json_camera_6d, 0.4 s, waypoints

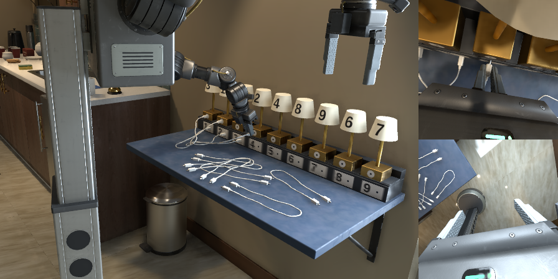R 277 -133 750, -3 94 33, 35 32 -88, 110. L 180 -34 1666, 32 76 57, 65 27 -72, 12. Base. Camera 604, 3 -94 -33
{"right": {"position": [0.277, -0.133, 0.750], "rotation": [0.935, -0.086, 0.343, 0.352, 0.320, -0.880], "gripper": 0.110}, "left": {"position": [0.180, -0.034, 1.666], "rotation": [0.695, -0.595, 0.404, 0.645, 0.269, -0.715], "gripper": 0.012}, "base": [0.000, 0.000, 0.000]}

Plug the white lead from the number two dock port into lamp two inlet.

{"right": {"position": [0.277, -0.133, 0.750], "rotation": [0.935, -0.086, 0.343, 0.352, 0.320, -0.879], "gripper": 0.110}, "left": {"position": [0.194, -0.037, 1.678], "rotation": [0.694, -0.596, 0.403, 0.646, 0.268, -0.715], "gripper": 0.000}, "base": [0.000, 0.000, 0.000]}
